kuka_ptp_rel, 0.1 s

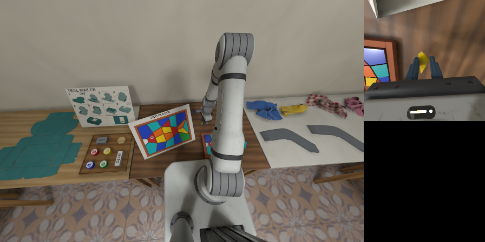R joints 8 44 122 0 14 -109, 491 -58 58, 1 0 -100, 98 19 1, 23. Torso joints 601. Base. Camera -5 145 820, 56 -4 -83, -8 -100 0

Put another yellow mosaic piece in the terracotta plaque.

PTP_REL {A1 2.37, A2 -0.88, A3 2.22, A4 -0.18, A5 -1.45, A6 1.43}
GRIP(19.6)
